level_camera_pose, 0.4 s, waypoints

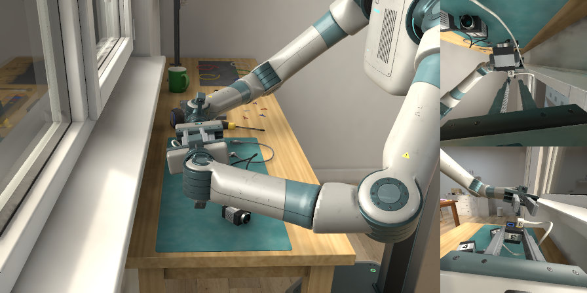R -28 517 1020, 11 13 -99, -99 9 -9, 44. L -50 447 1027, -10 7 99, -98 16 -11, 28. Base. Camera 611, 1 42 91, 100 -3 0
R493629505511513401401509491044 L487612507490507599402516489028 B500500500

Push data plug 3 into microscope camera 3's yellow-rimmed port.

R492633511494546411407466489034 L487611506
